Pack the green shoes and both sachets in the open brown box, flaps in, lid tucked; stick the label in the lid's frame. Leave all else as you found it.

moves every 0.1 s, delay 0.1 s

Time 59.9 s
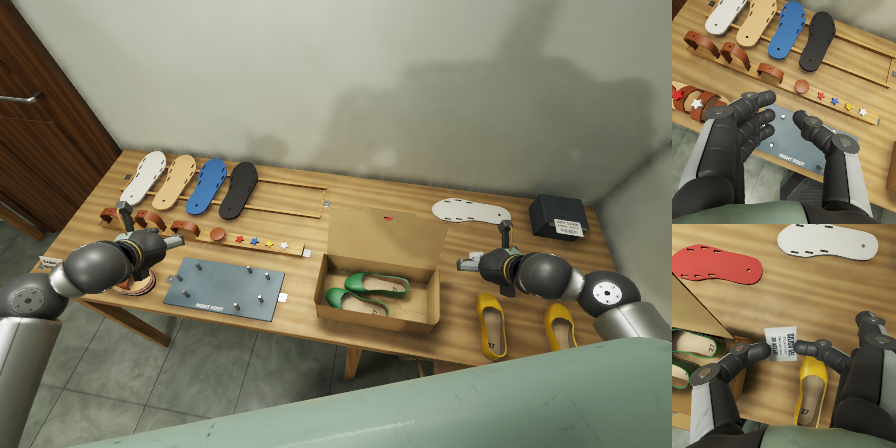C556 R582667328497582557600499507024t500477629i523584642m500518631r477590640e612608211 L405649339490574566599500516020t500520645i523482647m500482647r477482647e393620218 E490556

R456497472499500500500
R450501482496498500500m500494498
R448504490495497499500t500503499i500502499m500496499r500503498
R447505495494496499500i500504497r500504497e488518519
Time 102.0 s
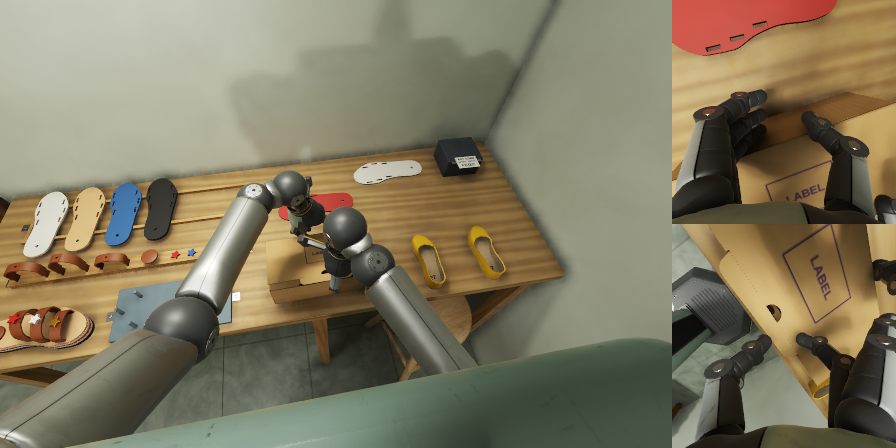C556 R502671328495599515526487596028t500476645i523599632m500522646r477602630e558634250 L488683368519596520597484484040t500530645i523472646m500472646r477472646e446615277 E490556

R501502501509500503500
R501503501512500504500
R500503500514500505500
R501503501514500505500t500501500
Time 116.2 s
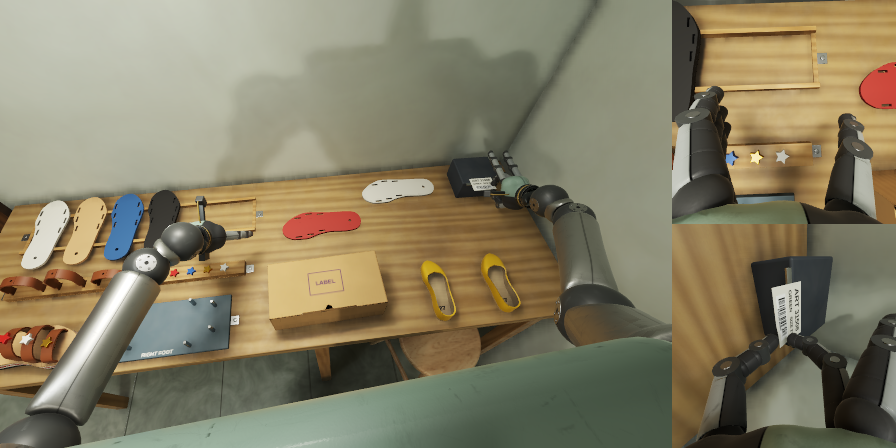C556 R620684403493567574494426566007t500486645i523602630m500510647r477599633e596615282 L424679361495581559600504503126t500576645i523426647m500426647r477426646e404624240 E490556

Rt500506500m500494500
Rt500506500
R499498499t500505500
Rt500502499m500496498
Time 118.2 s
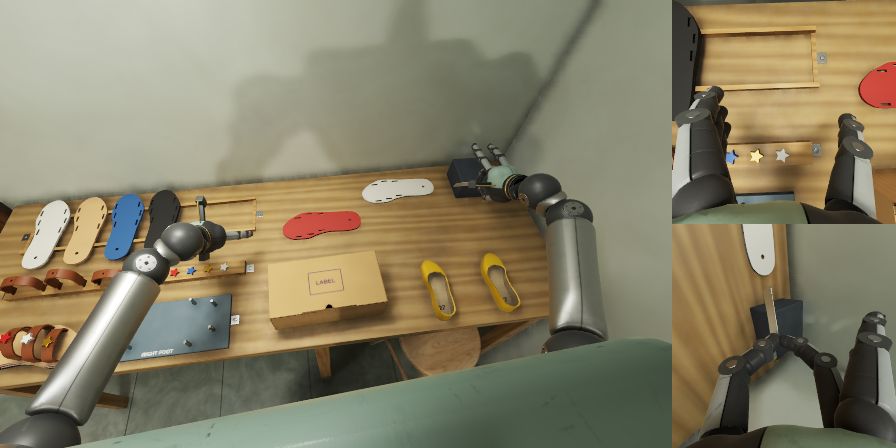C556 R596665392491567574494425566000t500488647i523592638m500501645r477587640e588626264 L424678361495581559600505501126t500576645i523426647m500426647r477426646e403623240 E490556

R455494468500498502500 L509491491500510503500
R455493467500499502500t500507497m500497499 L512488488501513505500
R455493467500499502500t500506497m500498499r500501499 L514487487501515505500
R454494467500498502500i500503497 L516486487500516505500
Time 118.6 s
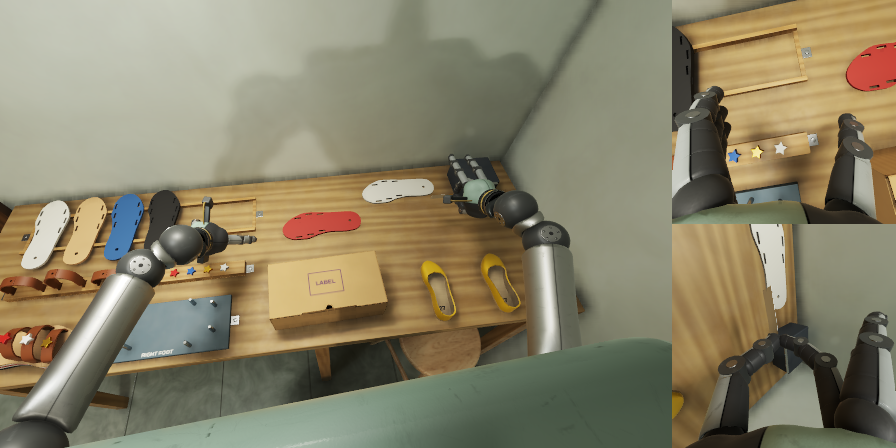C556 R577663378488566574495425566000t500488646i523592638m500501646r477588640e579632249 L429674357501580560598511483126t500576645i523426647m500426647r477426646e400622238 E490556

R454495468r500502499 L515486487500516505500
R455496469500499501500t500505497i500504497m500498499 L515487488500516505500
R455498468500498502500r500501499 L516487487500517506500
R456499468 L516486487501516506500e490494502
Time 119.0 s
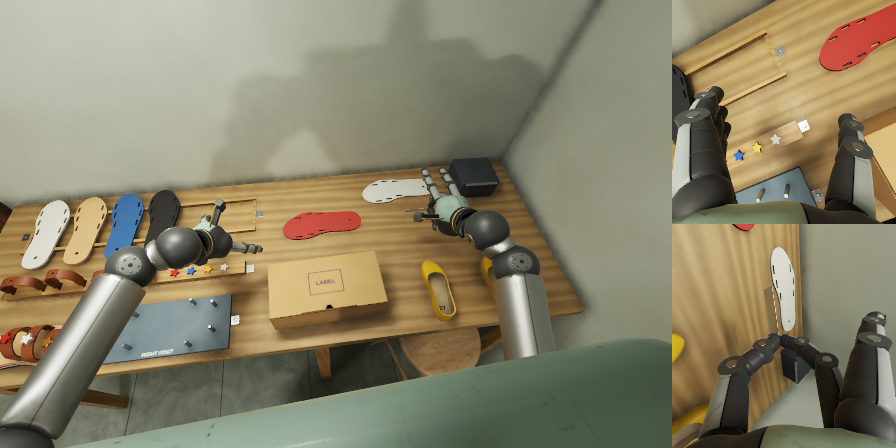C556 R558661365484566573496425566000t500488646i523593637m500502645r477590639e571633235 L436668352509580559589520460126t500576645i523426647m500426647r477426646e398621237 E490556

R455501468501499501500 L516485487501516505500
R454502468501499502500 L516485487500517505500
R455502468500498502500 L516485488500517505500
R455503467t500504498 L516486488500516505500
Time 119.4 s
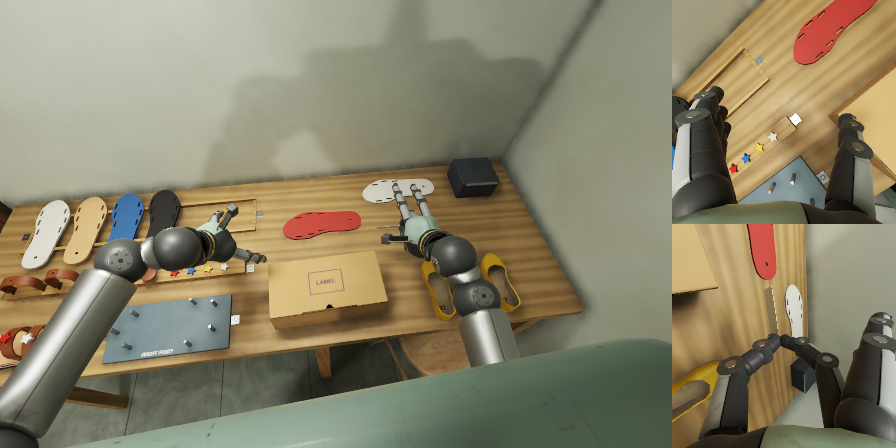C556 R538661351481565573496425566000t500488646i523595636m500502645r477590638e564632221 L443662346516581557575528439126t500576645i523426647m500426647r477426646e394618239 E490556

R456503468500499501500m500499500e479492472 L517487488500516505500
R456503468500499501500e477491474 L518487488500516505500
R455503467500499501500e477491475 L523489488500516506500
R456503468501499501500m500499499e481491478 L528493490500516505500
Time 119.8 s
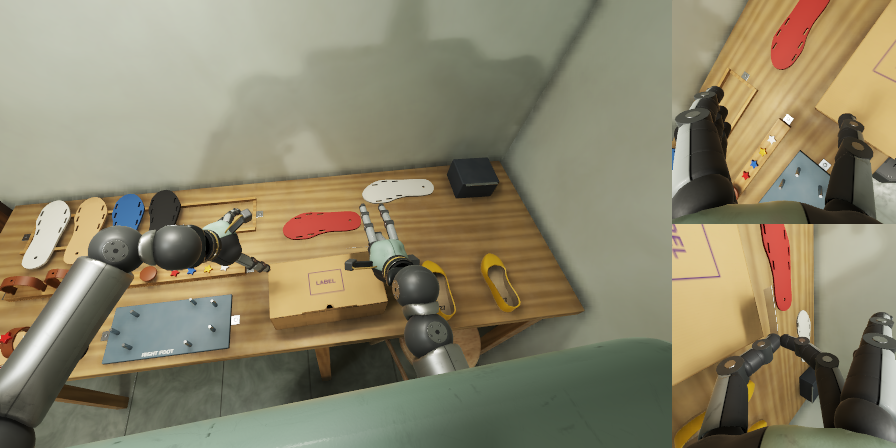C556 R518662338479565573497425566000t500488645i523595636m500502645r477590638e555628209 L452657341522582553556534424126t500576645i523426647m500426647r477426646e394617243 E490556

R458502470501499502500e493494486 L534500495500512504500
R464502473500499501500e496495490 L537506499500506502500
R473502479499499501500e493496492 L531508501500503501500
R481501485e498498497 L521506502
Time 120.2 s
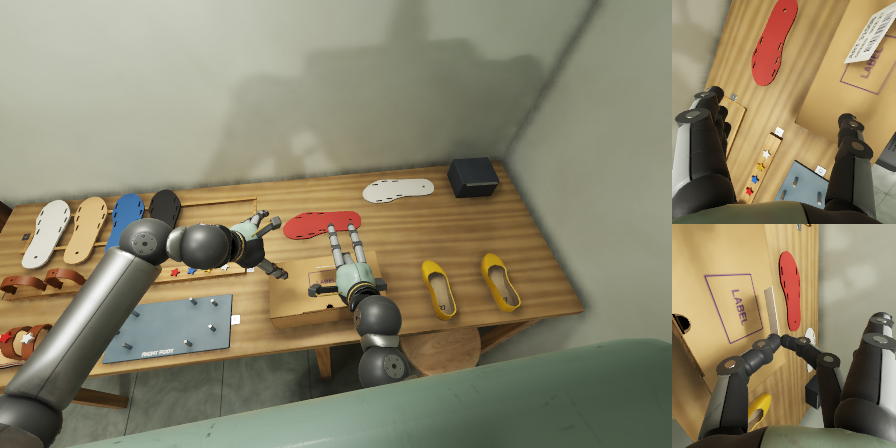C556 R502663327477564573498425566000t500488645i523595636m500503645r477590638e551625204 L465659340525583550544536418126t500576645i523426647m500426647r477426646e400619248 E490556

R490501492e503500500 L510503500
R498500497e502501501 L503501499
Rt500503498
hold
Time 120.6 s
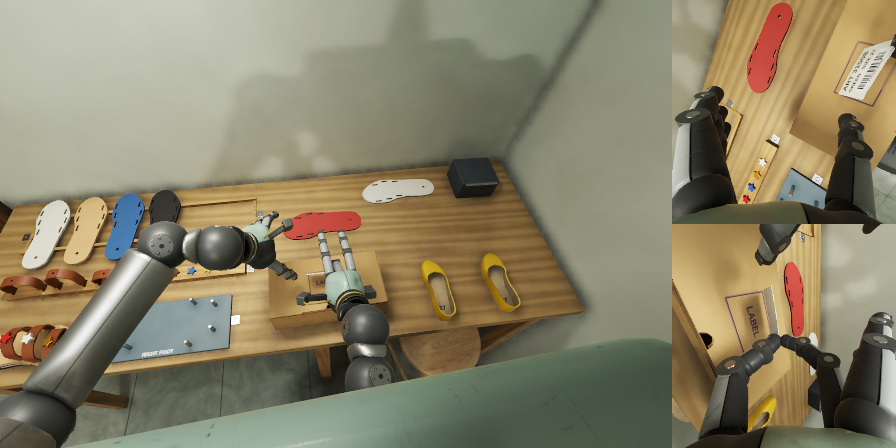C556 R499664325476564573498425566000t500488645i523595636m500503645r477590638e552625204 L468660341525583550544536418126t500576645i523426647m500426647r477426646e402620248 E490556

hold
hold
hold
R502499500
hold
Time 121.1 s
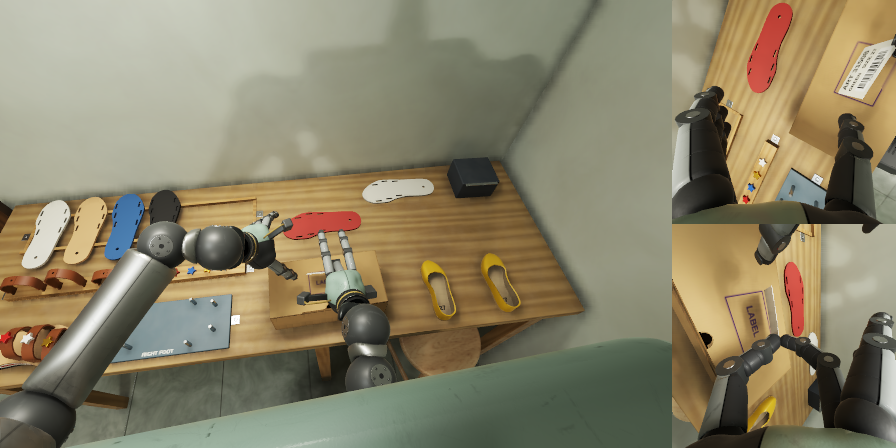C556 R500663325476565573498425566000t500488645i523595636m500502645r477590638e552625204 L468660341525583550544536418126t500576645i523426647m500426647r477426646e401620248 E490556

hold
R501500499m500499500
hold
R502501500502499500500 L502499500
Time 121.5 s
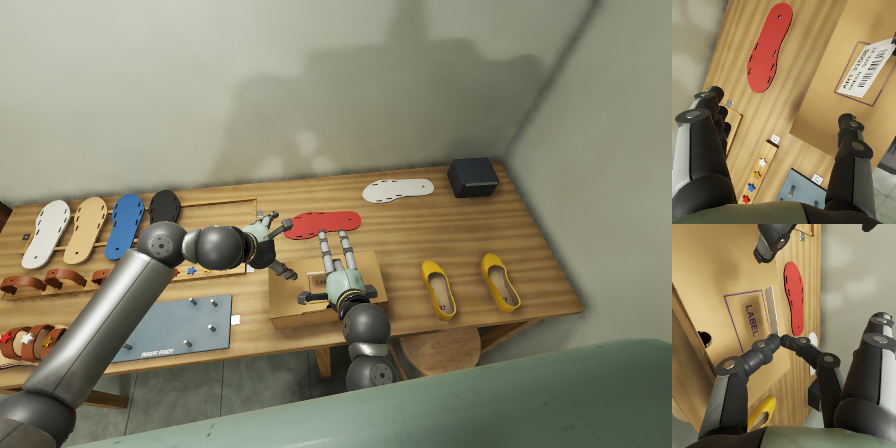C556 R500664325476565573498425566000t500488645i523595636m500503645r477590638e553625204 L468660341525583550544536418126t500576645i523426647m500426647r477426646e401620248 E490556

R505505502504497502500 L504500500
R507509503505496503500 L506501501
R507511502505496503500 L507501501
R506510499504497502500 L508501502
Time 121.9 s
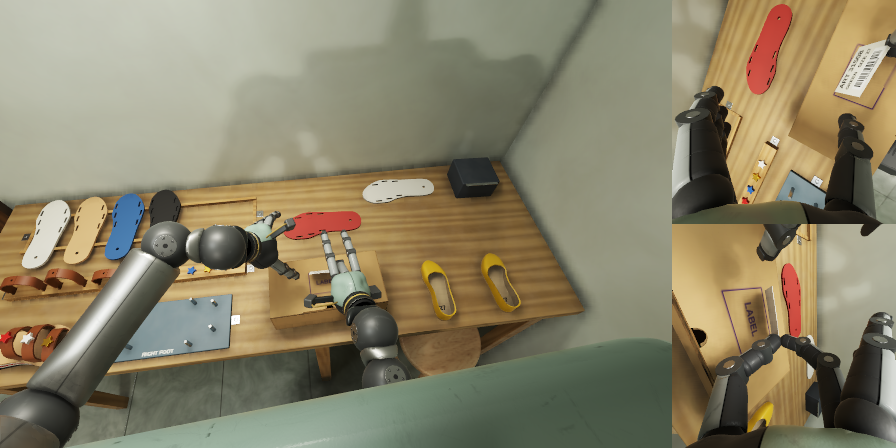C556 R501667326471559576497421561000t500488645i523595636m500503645r477590638e561626204 L470660341526583550544536418126t500576645i523426647m500426647r477426646e403621249 E490556

R503508495502498501500 L509502502500499500500
R502507493 L509502502
R501506492 L508502502
R501505492 L508502502
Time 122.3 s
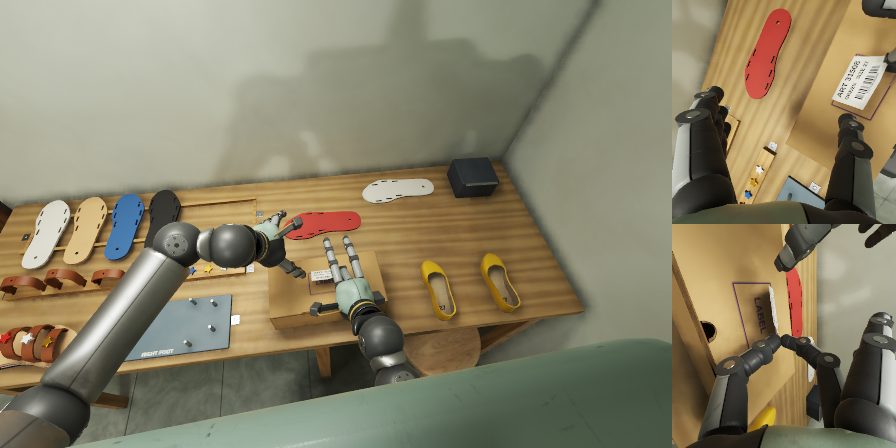C556 R502670324469557576496420559000t500488645i523595636m500503645r477590638e564625203 L473662343525583550545535418126t500576645i523426647m500426647r477426646e405621250 E490556

R501505493 L507502501
R502506494 L506501500
R501506495 L505500500
R501504496 L503500500501499500500
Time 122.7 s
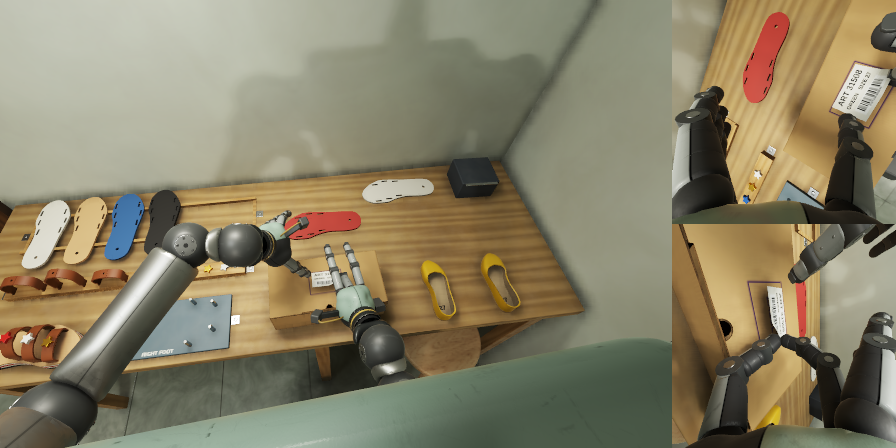C556 R503673322469557576497420559000t500488645i523595636m500503645r477590638e565624202 L476662343525583550545535418126t500576645i523426647m500426647r477426646e407622251 E490556

L501500500
hold
hold
R501500499500499500500 L503502500
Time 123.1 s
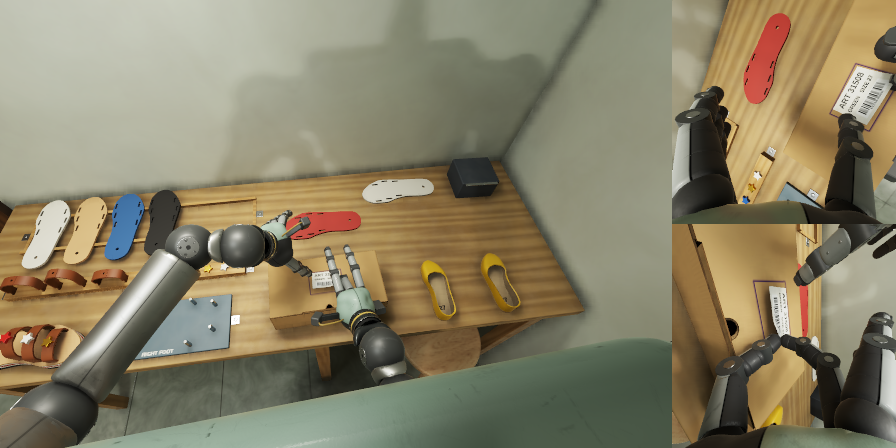C556 R503674321469557576496420559000t500488645i523595636m500503645r477590638e565624202 L476663344525583551546536419126t500576645i523426647m500426647r477426646e407622251 E490556

R501500498500498500500 L506506500
R501499498500497500500m500498500 L507507500
R502499499500497501500 L506505500
R501499499 L504502499
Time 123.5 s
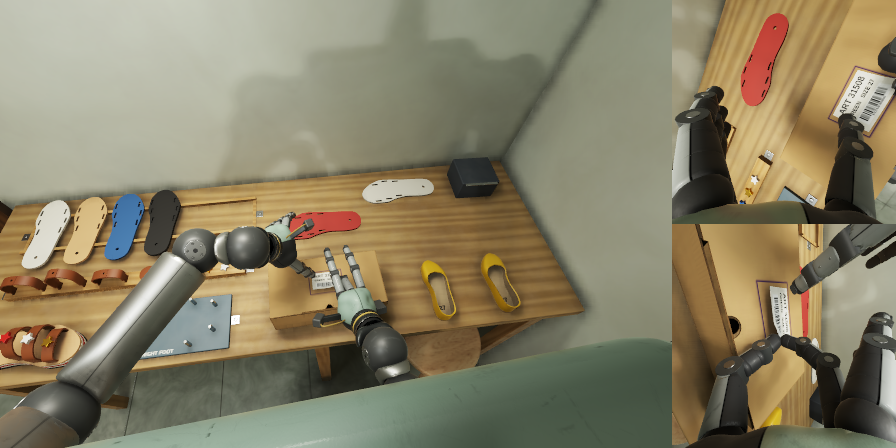C556 R503674321466557575495420559000t500488645i523595636m500503645r477590638e568624202 L478665344525583550546536419126t500576645i523426647m500426647r477426646e408622251 E490556

Rm500498499
L500500499
hold
hold
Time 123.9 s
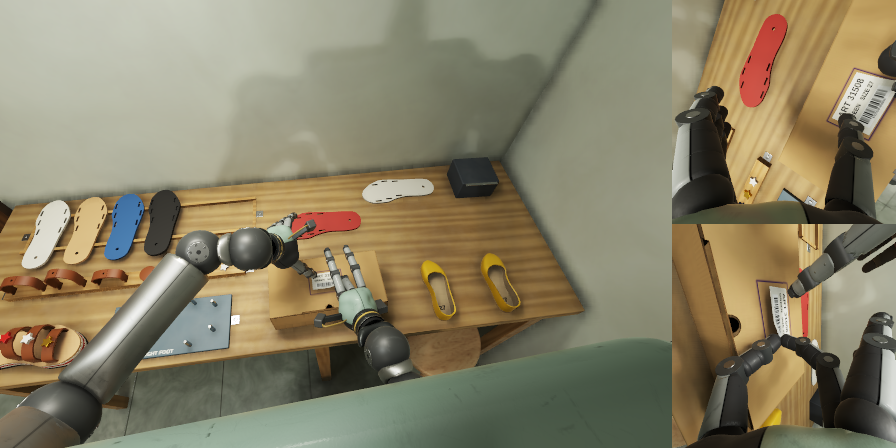C556 R503674321466557575495420559000t500488645i523595636m500503645r477590638e569624202 L479666344525583550546536419126t500576645i523426647m500426647r477426646e408622251 E490556

hold
L503502499
L505506500
L504507499
L502505499
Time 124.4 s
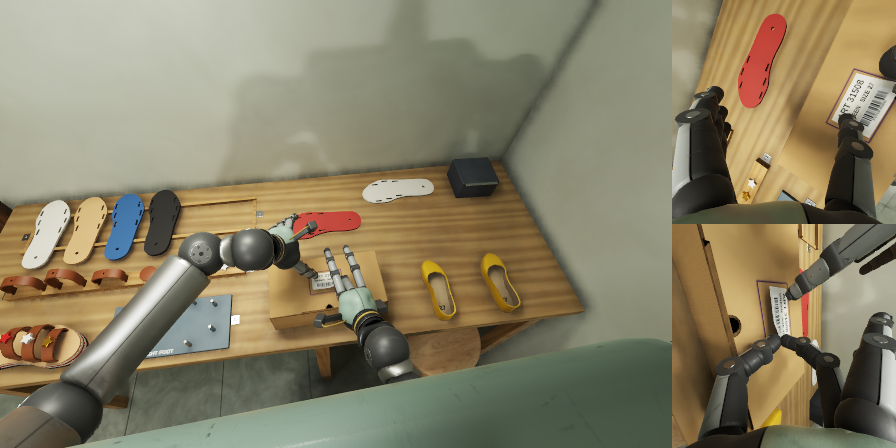C556 R503674321466557575495420559000t500488645i523595636m500503645r477590638e569624202 L480668344525583550546536419126t500576645i523426647m500426647r477426646e408623251 E490556

L501505499
L500504499
L500504499
Rm500499500 L500505499
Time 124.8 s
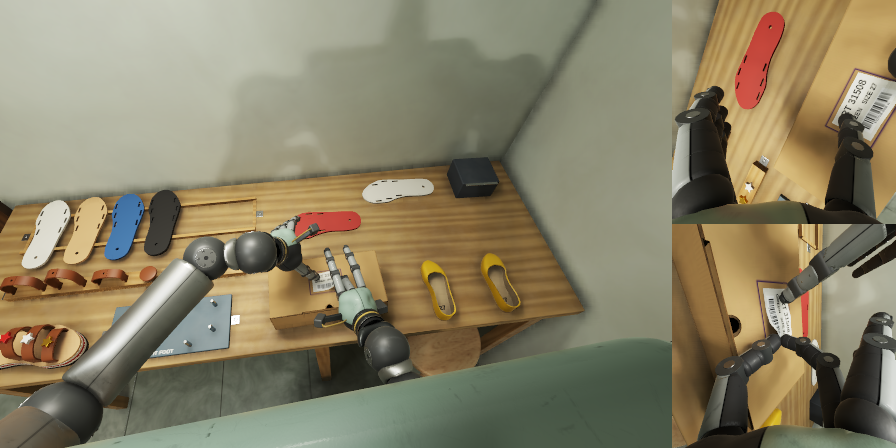C556 R503674321466557575495420559000t500488645i523595636m500503645r477590638e569624202 L480669344525583550546536419126t500576645i523426647m500426647r477426646e408623251 E490556

L500504499
hold
Rm500499499
Lt500499499
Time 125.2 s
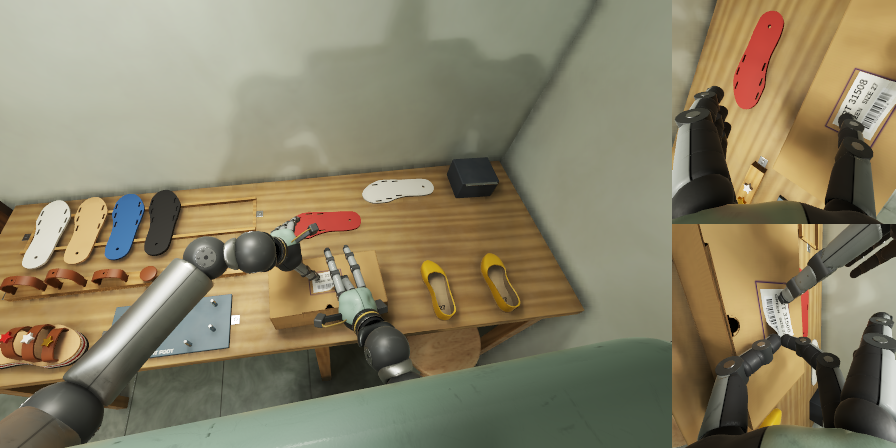C556 R503674321466557575495420559000t500488645i523595636m500503645r477590638e569624203 L480670345526583550546535418126t500576645i523426647m500426647r477426646e408623251 E490556

hold
R500499500499500499500t500503499r500501500
R499499501494498495500t500501499i500503498m500503500r500504498 L500503499
R499498502489496491500t500496500i500504497m500509501r500508494 L500504499t500499501
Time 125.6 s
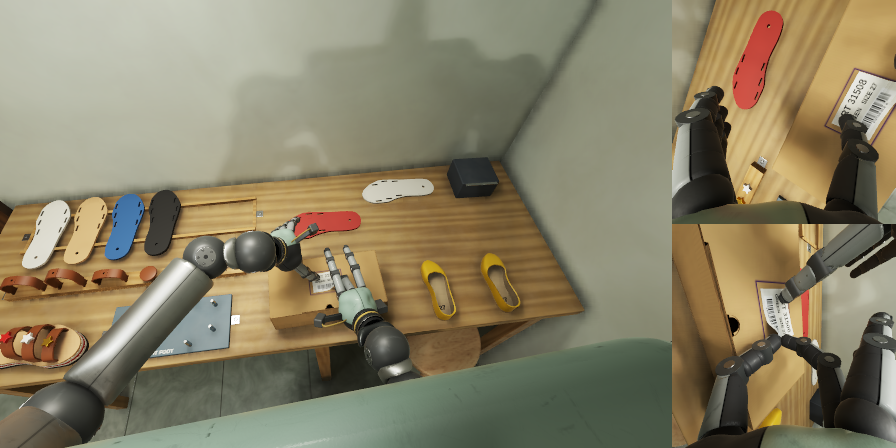C556 R503674321466559573493421561000t500488644i523595636m500503645r477591638e567625204 L480670344526583549546534418126t500576644i523426647m500426647r477426646e408623251 E490556

R498497503487495490500t500492500i500504496m500514502r500510492
R498497503486495490500i500505496r500509493
R499497503486495489500t500495501m500507501
R499497502486495489500t500498500m500502500 Lt500499501
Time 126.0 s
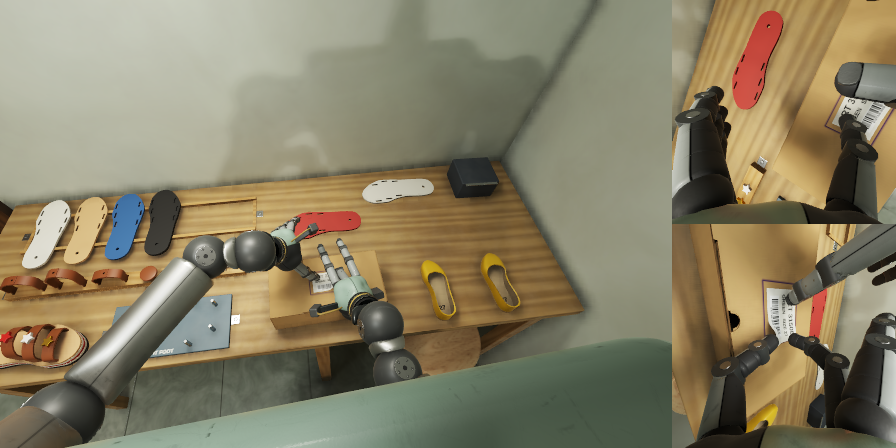C556 R502673322472577558477436574016t500482644i523598633m500516647r477602630e562629213 L480670345526583549546534418126t500576644i523426647m500426647r477426646e409623251 E490556

R499498502486496490500i500504496
R500498503486496490500t500501500m500499500
R501498503485495489500i500503497
R504499503486496490500i500503498
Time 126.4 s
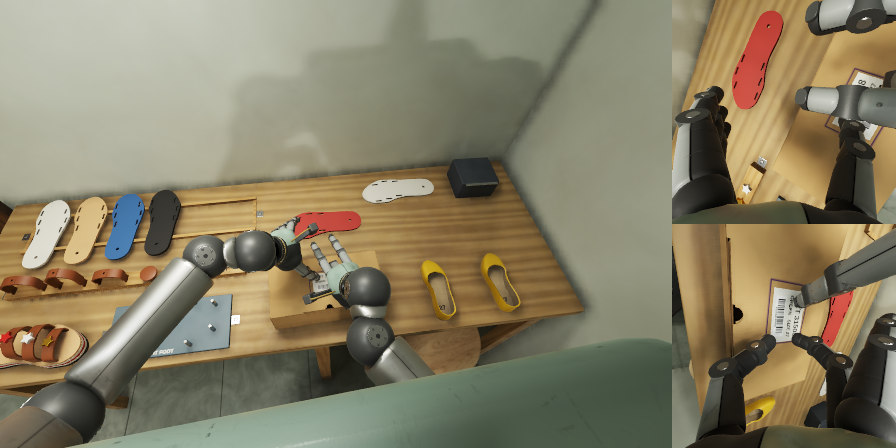C556 R501673322480590538463457582017t500482645i523599632m500516647r477603629e567634241 L480670345526583549546534418126t500576645i523426647m500426647r477426646e409623251 E490556

R506499502491498493500t500501500m500499500
R505499498i500503497
R505499495 Lt500498501
R505499495
